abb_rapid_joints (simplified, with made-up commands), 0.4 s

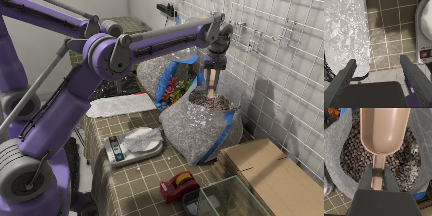R joints -12 42 83 4 77 -44, 632 -16 222, 8 11 -99, 82 -57 0, 18. L joints 9 -8 111 1 82 -18, 318 231 189, 0 1 -100, -16 -99 -1, 80. Torso joints 287. Camera 73 -692 704, 37 74 -56, 89 -45 0
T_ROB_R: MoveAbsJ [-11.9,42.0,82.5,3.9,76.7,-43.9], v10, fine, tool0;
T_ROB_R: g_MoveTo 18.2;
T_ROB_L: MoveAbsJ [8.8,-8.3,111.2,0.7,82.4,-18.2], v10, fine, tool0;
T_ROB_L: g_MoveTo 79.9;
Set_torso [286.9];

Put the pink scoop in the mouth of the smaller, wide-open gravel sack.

T_ROB_R: MoveAbsJ [-11.9,42.1,84.0,4.0,76.8,-44.0], v20, fine, tool0;
T_ROB_R: g_MoveTo 12.4;
